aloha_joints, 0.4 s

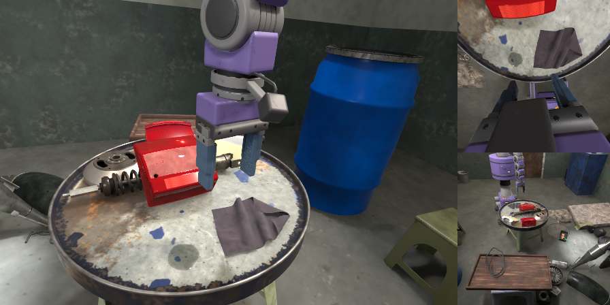R joints -17 23 6 25 -18 4 16, 500 105 664, 0 1 -100, 12 -99 -1, 71. Torso joints 52. Base. Camera 214 280 870, 76 -46 -46, -48 -87 8
[-0.302, 0.393, 0.110, 0.432, -0.313, 0.078, 0.286, 0.76, 0.052, 0.000, 0.000, 0.000]

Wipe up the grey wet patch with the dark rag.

[-0.335, 0.460, 0.248, 0.368, -0.315, 0.091, -0.015, 0.76, 0.052, 0.000, 0.000, 0.000]
